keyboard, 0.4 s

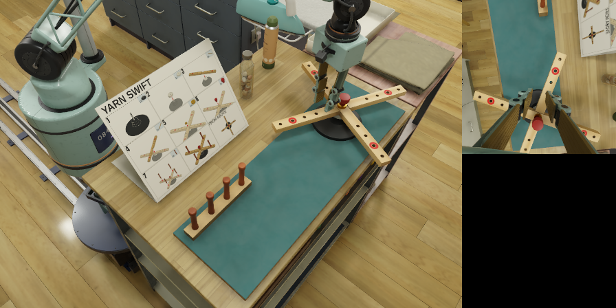R 294 797 840, 2 100 0, -54 1 84, 38. Base. Camera 995, 0 79 62, 100 0 0

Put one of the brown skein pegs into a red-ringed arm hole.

> a65 r4 s52 q16
